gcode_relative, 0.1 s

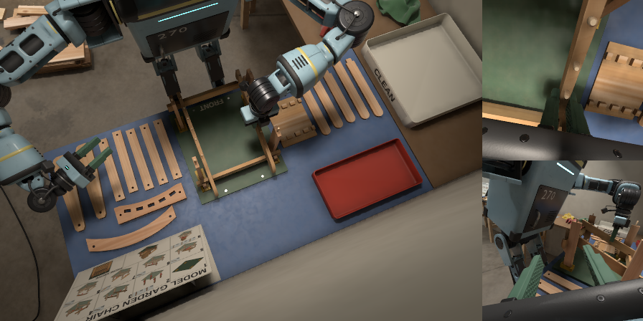R 354 -367 211, -45 89 -5, 82 44 38, 60. L 422 110 121, -1 0 -100, 0 100 0, 11. Base. Camera 782 -126 1112, -25 13 -96, 38 93 3

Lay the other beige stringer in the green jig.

T2 G91 G1 X0.0 Y-0.1 Z-4.8 A0.0 B0.0 C0.0 S0.0
